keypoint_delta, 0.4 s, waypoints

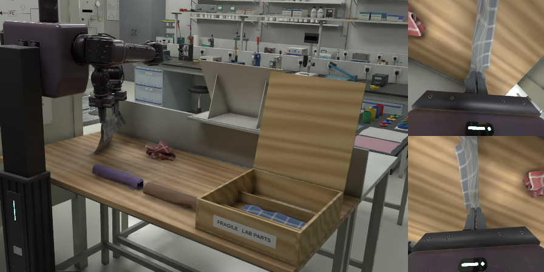R -463 526 2026, 2 99 10, 99 0 -17, 2. L -435 527 2187, 1 100 0, -98 0 18, 2. Base. Camera 1544, 1 28 96, 100 -4 0

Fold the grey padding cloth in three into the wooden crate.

R529473483499499495491499503 L495472479503500495494500504 B500501500
